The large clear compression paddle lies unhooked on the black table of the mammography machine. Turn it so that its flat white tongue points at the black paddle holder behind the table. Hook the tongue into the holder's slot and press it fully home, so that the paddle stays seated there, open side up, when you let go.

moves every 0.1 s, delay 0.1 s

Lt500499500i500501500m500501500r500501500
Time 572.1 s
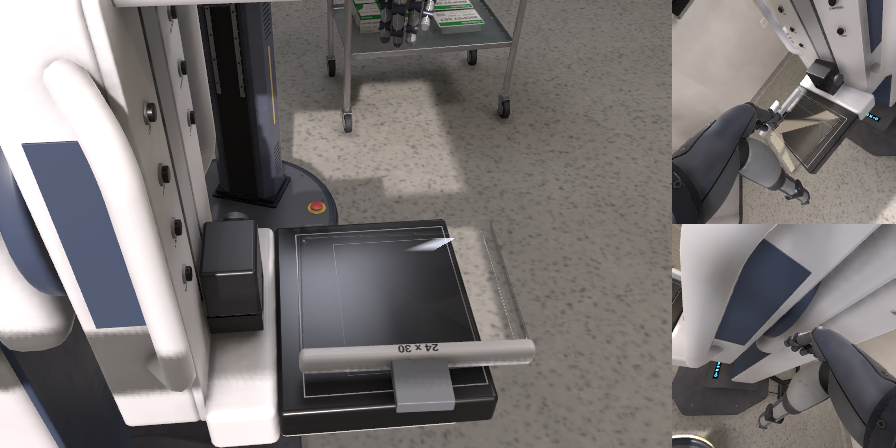C543 R422602457500600500474500404096t515488623i521606624m504606625r487607622l472604602e349545497 L521599462500600500526500596096t515512623i521394624m504394625r487393622l472396602e561565557

L499502497t500491501i500509501m500509500r500509500l500507504
L498505492t500488501i500513501m500512500r500512500l500509505
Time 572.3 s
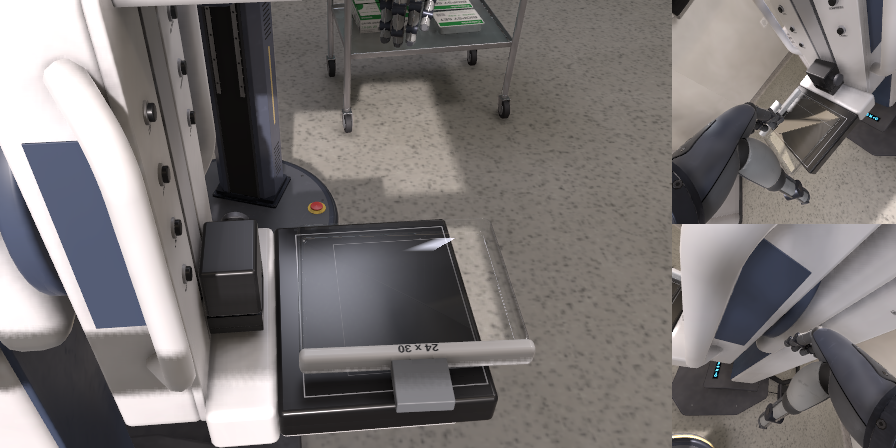C543 R422602457500600500474500404096t515488623i521606624m504606625r487607622l472604602e349545497 L521599462500600500526500596096t515509624i521398625m504397625r487396622l472397603e561565556

L497512484500499499500t500485501i500513501m500512500r500512500l501509504
L496519474501498498500t500487500i500512500m500512500r500512500l501510504
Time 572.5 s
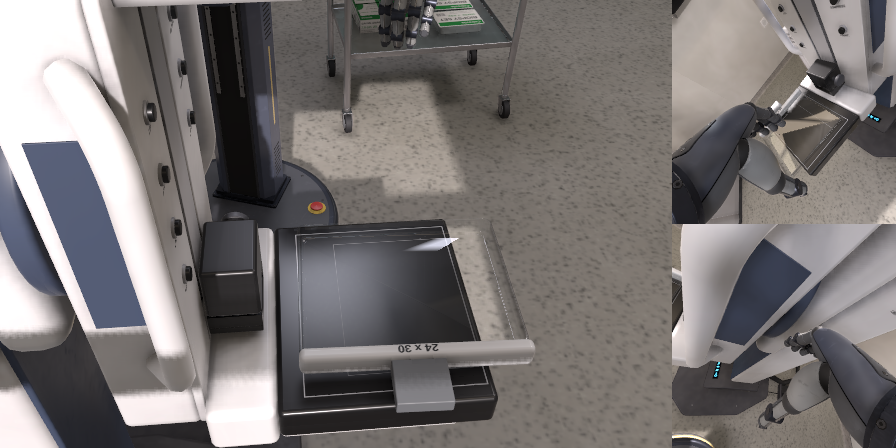C543 R422602457500600500474500404096t515488623i521606624m504606625r487607622l472604602e349545497 L520602458501600500526500597078t515499624i521408626m504406625r487405622l472405607e562565552

L494524467501497497500t500488500i500511500m500512500r500512500l500508502
L494527463501497497500t500494500i500504500m500510500r500510500l500509501
